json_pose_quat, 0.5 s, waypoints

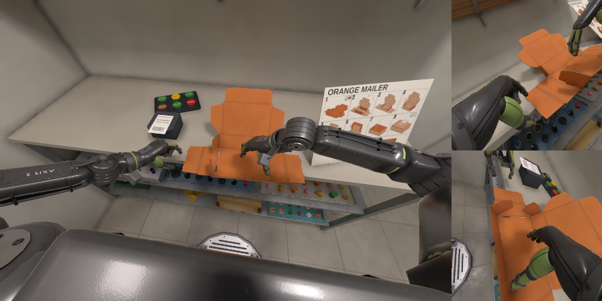R 397 -51 938, -9 -7 -99, 64 76 -11, 96, tips 15 -12 123, 21 106 124, 4 106 125, -13 107 122, -28 104 102. L 385 248 917, 26 -40 -88, -88 29 -39, 29, tips 15 -17 125, 15 -77 125, 6 -43 74, -10 -40 66, -21 -39 60. Base. Head 8 54. Camera 95 12 1407, 59 8 -81, 14 -99 0
{"right": {"position": [0.397, -0.051, 0.938], "rotation": [0.030, -0.343, -0.937, 0.050], "gripper": 0.096, "thumb": [0.015, -0.012, 0.123], "index": [0.021, 0.106, 0.124], "middle": [0.004, 0.106, 0.125], "ring": [-0.013, 0.107, 0.122], "little": [-0.028, 0.104, 0.102]}, "left": {"position": [0.385, 0.248, 0.917], "rotation": [0.005, 0.543, -0.803, 0.245], "gripper": 0.029, "thumb": [0.015, -0.017, 0.125], "index": [0.015, -0.077, 0.125], "middle": [0.006, -0.043, 0.074], "ring": [-0.010, -0.040, 0.066], "little": [-0.021, -0.039, 0.060]}, "base": [0.000, 0.000, 0.000], "head": [0.141, 0.935]}

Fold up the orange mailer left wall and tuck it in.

{"right": {"position": [0.373, -0.054, 0.950], "rotation": [0.045, -0.477, -0.874, 0.075], "middle": [0.004, 0.106, 0.126]}, "left": {"position": [0.378, 0.252, 0.916], "rotation": [0.006, 0.619, -0.714, 0.327], "gripper": 0.030, "thumb": [0.014, -0.016, 0.124], "index": [0.015, -0.077, 0.126], "ring": [-0.010, -0.041, 0.066]}}
